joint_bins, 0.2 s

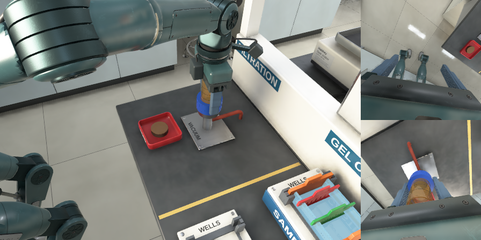R joints -58 138 35 68 -55 71 -143, 551 -396 105, 1 0 -100, -47 -88 -1, 59. L joints 112 9 -87 85 111 -98 78, 415 -30 239, 0 0 -100, 0 -100 0, 110. Torso joints 359. Camera 177 -715 554, 45 51 -73, 74 -67 -1

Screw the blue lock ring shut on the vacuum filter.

132 134 116 126 140 124 207 114 128 128 128 128 128 128 128 255 128
